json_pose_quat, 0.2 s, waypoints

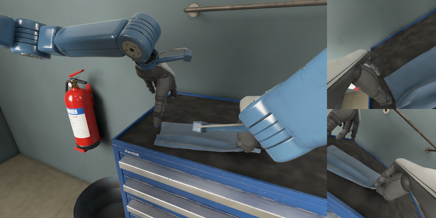R 546 -557 993, 39 1 -92, 92 10 39, 0, tips 22 56 175, 38 67 177, 6 69 177, -17 70 173, -39 73 155. L 596 -288 1014, -2 -1 -100, -97 -22 2, 122, tips 15 4 177, 34 -181 160, 6 -97 178, -22 -182 159, -47 -163 134. Camera 70 -561 1303, 80 42 -43, 45 -89 -4
{"right": {"position": [0.546, -0.557, 0.993], "rotation": [0.142, 0.656, 0.729, 0.136], "gripper": 0.000, "thumb": [0.022, 0.056, 0.175], "index": [0.038, 0.067, 0.177], "middle": [0.006, 0.069, 0.177], "ring": [-0.017, 0.070, 0.173], "little": [-0.039, 0.073, 0.155]}, "left": {"position": [0.596, -0.288, 1.014], "rotation": [0.009, 0.782, -0.623, -0.006], "gripper": 0.122, "thumb": [0.015, 0.004, 0.177], "index": [0.034, -0.181, 0.160], "middle": [0.006, -0.097, 0.178], "ring": [-0.022, -0.182, 0.159], "little": [-0.047, -0.163, 0.134]}}

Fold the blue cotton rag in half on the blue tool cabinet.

{"right": {"position": [0.545, -0.557, 0.993], "thumb": [0.026, 0.088, 0.161], "index": [0.028, 0.052, 0.170], "middle": [0.007, 0.061, 0.173], "ring": [-0.018, 0.072, 0.173], "little": [-0.040, 0.074, 0.156]}, "left": {"position": [0.596, -0.287, 1.014], "rotation": [0.009, 0.782, -0.623, -0.007], "gripper": 0.120, "thumb": [0.018, 0.002, 0.177], "index": [0.032, -0.157, 0.169], "middle": [0.006, -0.112, 0.178], "ring": [-0.020, -0.162, 0.166], "little": [-0.044, -0.152, 0.142]}}
